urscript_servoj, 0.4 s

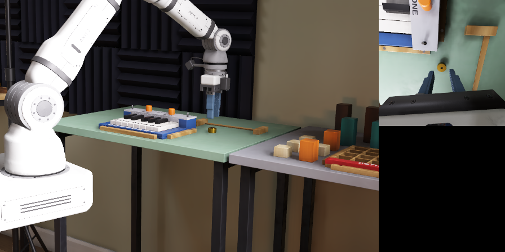R joints 3 32 90 0 59 -117, 635 -28 839, -1 0 -100, 92 40 -1, 34. Torso joints 337. Base. Camera -552 -1255 1119, 65 73 -18, 75 -66 3
servoj([0.0493, 0.5593, 1.5700, 0.0040, 1.0263, -2.0337])
rq_move(176)
set_torso([0.337])
set_base([0.000, 0.000, 0.0000])

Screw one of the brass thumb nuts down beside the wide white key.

servoj([0.0467, 0.5608, 1.5761, -0.0027, 1.0147, -2.0270])
